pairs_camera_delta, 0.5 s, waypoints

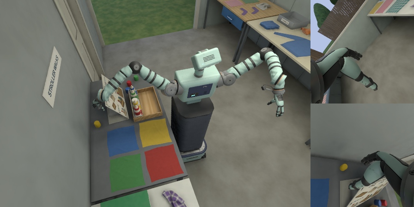R -430 36 1337, 6 64 77, -90 -29 32, 72, tips 13 -3 105, 18 81 106, 3 82 106. L 776 40 1148, 6 64 77, -20 -75 63, 81, tips 13 10 103, 18 -89 104, 3 -90 105. Base. Camera 1356, -7 -64 -77

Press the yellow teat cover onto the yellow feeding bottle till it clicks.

R: position x=-11 y=+13 z=+2 rotation rx=+0.5 ry=+0.6 rz=-0.5 grip=+1 thumb thumb_x=+0 thumb_y=-1 thumb_z=+0 index index_x=+0 index_y=+0 index_z=+0 middle middle_x=+0 middle_y=+0 middle_z=+0 | L: position x=-13 y=+7 z=-8 rotation rx=+0.5 ry=+0.4 rz=-0.4 | base forward=+21 left=-48 turn_left=+0.0
